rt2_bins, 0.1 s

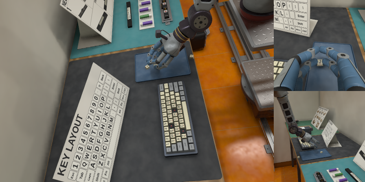R 790 248 75, 75 8 -66, 11 -99 0, 0, tips 18 -6 147, 18 7 146, -18 14 147, -18 -12 147. Base. Camera 736 840 731, 16 -57 -81, -98 3 -21

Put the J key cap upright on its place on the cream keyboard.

0 124 146 129 129 128 125 254 128 127 128 128 128 128 128 128 128 128 128 128 128 128 128
